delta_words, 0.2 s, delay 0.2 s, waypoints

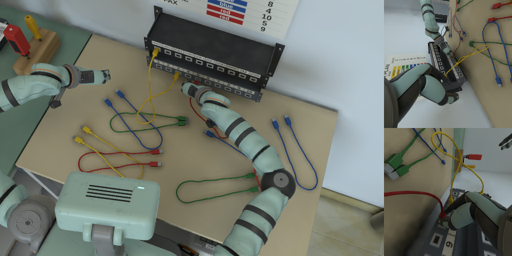R 45 1113 679, 22 68 70, -94 -6 34, 4, tips 14 27 104, 14 50 105, 6 38 52. L -244 974 626, 1 74 67, -100 0 0, 13, tips 13 -21 104, 13 -58 105, 6 -36 62. Base. Camera 1219, 3 91 42, 100 -3 0

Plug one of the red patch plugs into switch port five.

R right 2 away 2 tipaway 0 close 4t502525489i504475488m500500500 L down 1 away 1 tipaway 0 close 1t500500500i500500500m500500500 B500500500
